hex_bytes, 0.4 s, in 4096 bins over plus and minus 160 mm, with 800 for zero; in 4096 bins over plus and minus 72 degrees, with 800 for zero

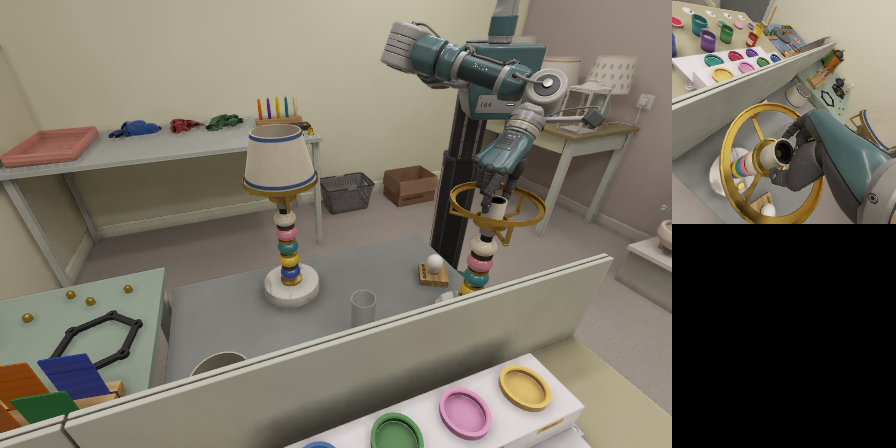R 321 313 594, 1 100 -1, -82 0 -57, 32, tips 14 15 124, 15 79 126, 7 44 67, -10 42 57, -22 41 52. Base. Camera 659, -1 52 86, 100 1 0

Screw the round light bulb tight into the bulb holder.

7117F76738247FD7749988077C48007FF84180080080083E8027E58328007F9843800800800
